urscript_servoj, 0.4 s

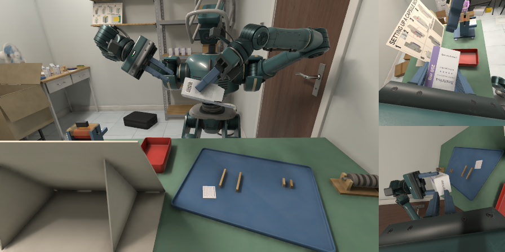R joints 126 40 -113 76 -14 61 0, 540 -93 315, 12 87 -48, 42 -48 -77, 13. L joints 125 32 -106 89 -52 44 -44, 546 6 277, 37 -68 -63, -90 -10 -42, 59. Torso joints 251. Base. Camera 1084 74 424, -88 -17 -44, -18 98 -3
servoj([2.2007, 0.7056, -1.9787, 1.3346, -0.2392, 1.0573, 0.0028]) # right
rq_move(225) # right
servoj([2.1758, 0.5619, -1.8500, 1.5512, -0.9149, 0.7664, -0.7701]) # left
rq_move(119) # left
set_torso([0.251])
set_base([0.000, 0.000, 0.0000])

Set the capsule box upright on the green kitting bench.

servoj([2.2014, 0.7059, -1.9789, 1.3362, -0.2397, 1.0553, 0.0036]) # right
servoj([2.1760, 0.5621, -1.8500, 1.5511, -0.9146, 0.7675, -0.7705]) # left
rq_move(132) # left
set_base([0.006, -0.025, 0.2302])
